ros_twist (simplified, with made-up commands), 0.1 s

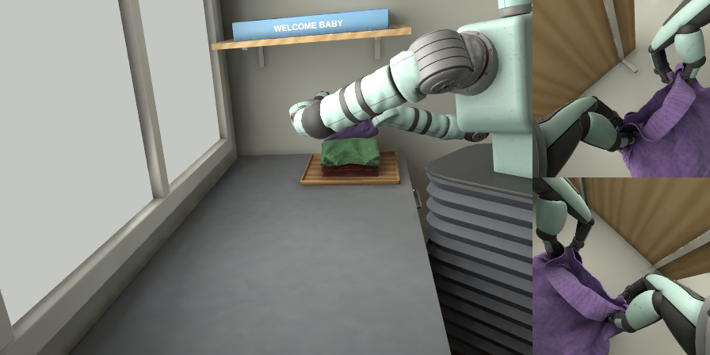R 554 -118 975, 63 -53 -57, 44 -37 82, 2, tips 12 28 104, 18 43 103, 4 41 107. L 646 -40 975, 36 -73 -58, -26 52 -82, 1, tips 15 -29 105, 18 -43 106, 4 -41 105. Base. Camera -467 1080 1290, 76 -57 -32, -62 -78 -9

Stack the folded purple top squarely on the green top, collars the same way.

right_twist: {linear: {x: -0.027, y: 0.031, z: -0.026}, angular: {x: 0.00, y: 0.00, z: 0.00}}
right_gripper: {position: 0.000}
right_thumb: {thumb_x: 0.000, thumb_y: 0.000, thumb_z: 0.000}
right_index: {index_x: 0.000, index_y: 0.000, index_z: 0.000}
right_middle: {middle_x: 0.000, middle_y: 0.000, middle_z: 0.000}
left_twist: {linear: {x: -0.024, y: 0.035, z: -0.025}, angular: {x: 0.00, y: 0.00, z: 0.00}}
left_gripper: {position: 0.000}
left_thumb: {thumb_x: 0.000, thumb_y: 0.000, thumb_z: 0.000}
left_index: {index_x: 0.000, index_y: 0.000, index_z: 0.000}
left_middle: {middle_x: 0.000, middle_y: 0.000, middle_z: 0.000}
cmd_vel: {linear: {x: 0.000, y: 0.000}, angular: {z: 0.00}}
